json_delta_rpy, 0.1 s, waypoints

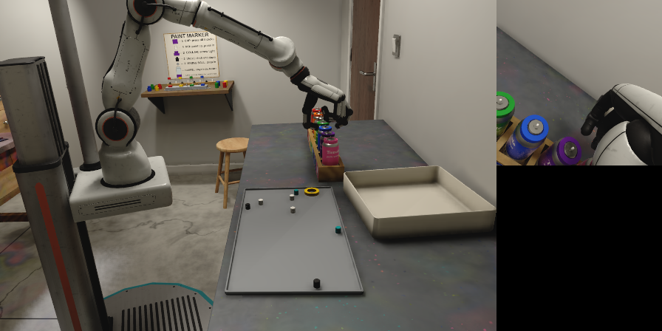R 713 -98 144, 4 -1 -100, 94 -34 4, 31, tips 23 30 155, 23 103 156, 9 61 105, -14 57 93, -30 56 84. Base. Camera 141 -1244 517, 23 90 -36, 96 -27 -6

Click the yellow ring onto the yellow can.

{"arm": {"position": {"x": -14.2, "y": -18.5, "z": 23.1}, "rotation": {"roll": 0.3, "pitch": -0.1, "yaw": 0.5}, "grip": 0.21, "thumb": {"thumb_x": 0.0, "thumb_y": 2.0, "thumb_z": -1.0}, "index": {"index_x": 0.0, "index_y": -0.3, "index_z": 0.0}, "middle": {"middle_x": 0.0, "middle_y": 0.1, "middle_z": 0.5}, "ring": {"ring_x": 0.0, "ring_y": 0.0, "ring_z": 0.2}, "little": {"little_x": 0.0, "little_y": -0.1, "little_z": 0.7}}, "base": {"forward": -0.1, "left": -0.1, "turn_left": 0.0}}
